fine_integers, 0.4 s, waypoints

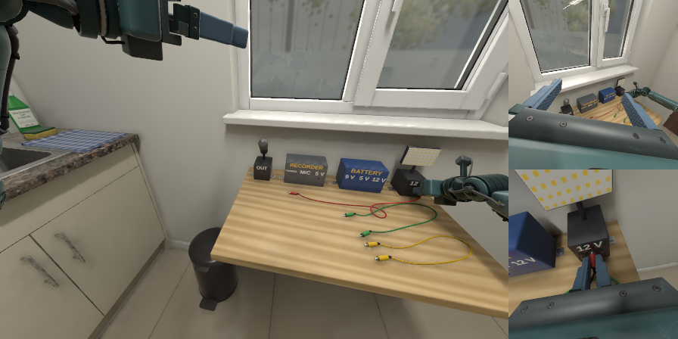R 608 -590 49, 77 -17 -62, -22 -98 -1, 11. L 445 54 468, 70 -71 -11, -72 -68 -18, 110. Base. Camera 119 -1 425, 87 -2 -50, -2 -100 0
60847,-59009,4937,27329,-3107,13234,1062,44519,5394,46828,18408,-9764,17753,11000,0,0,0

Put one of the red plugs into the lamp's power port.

62150,-59089,4848,27382,-3067,13424,0,44629,5361,46774,18418,-9763,17739,11000,11,11,6
